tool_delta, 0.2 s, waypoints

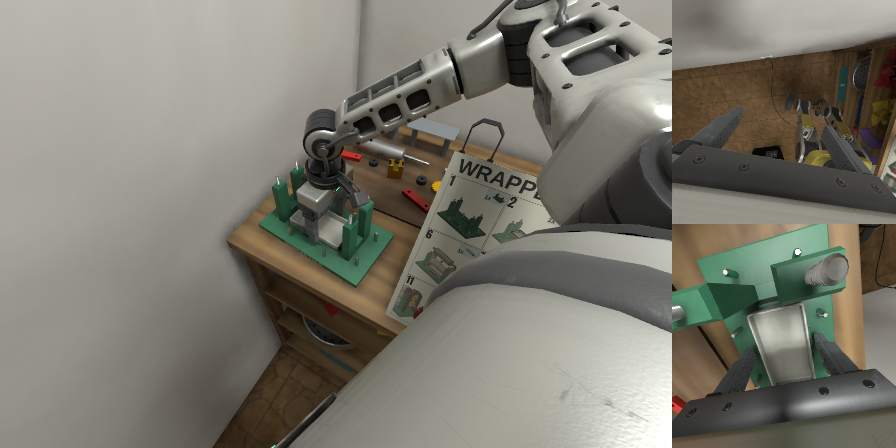R -18 475 392, 0 100 0, -58 0 -81, 82. L -379 191 -102, 0 100 0, 77 0 64, 110. Base. Head -40 51. Camera 1340, 0 78 63, 100 0 0

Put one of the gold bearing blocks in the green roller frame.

R509486476500500511500 L500500500 B500500500
